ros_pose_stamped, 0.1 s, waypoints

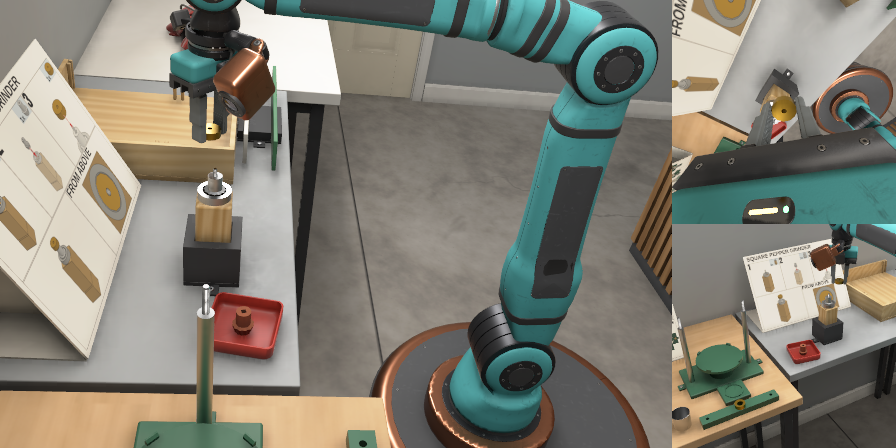R 633 -38 221, 1 0 -100, -72 -70 -1, 31. Camera 644 882 724, -19 -79 -58, -98 15 12
pose: {position: {x: 0.6330, y: -0.0380, z: 0.2214}, orientation: {x: -0.922, y: 0.388, z: -0.005, w: 0.002}}
gripper: {position: 0.0313}

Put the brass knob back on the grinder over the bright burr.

pose: {position: {x: 0.6250, y: 0.0123, z: 0.2106}, orientation: {x: -0.986, y: 0.168, z: 0.000, w: 0.003}}
gripper: {position: 0.0000}
